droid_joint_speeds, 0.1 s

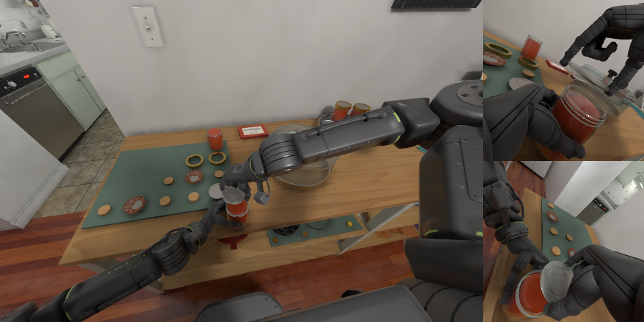R joints 112 46 -113 136 68 -45 46, 390 -47 887, 1 0 -100, 58 81 1, 42, tips 12 4 105, 13 80 106, 5 37 56, -8 35 50, -18 34 45. L joints 24 44 -69 129 -11 -28 131, 372 -47 809, -2 -96 -29, -100 2 0, 64, tips 13 0 106, 18 -76 105, 3 -78 106, -11 -76 102, -23 -75 91. Torso joints 604. Base. Head -11 45. Camera 133 -16 1276, 69 -13 -71, -19 -98 0

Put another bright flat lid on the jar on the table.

[-0.09, 0.05, -0.03, 0.09, -0.20, -0.02, 0.10, 0.66, 0.000, 0.000, 0.000, 0.000, 0.000, 0.000, 0.000, 0.000, 0.000, 0.000, 0.000, 0.000, 0.000, 0.000, 0.000, 0.00, 0.00, 0.00, 0.00, 0.00, 0.00, 0.00, 0.39, 0.000, 0.000, 0.000, 0.000, 0.000, 0.000, 0.000, 0.000, 0.000, 0.000, 0.000, 0.000, 0.000, 0.000, 0.000, 0.000, 0.000, 0.000, 0.00, 0.00, 0.00]
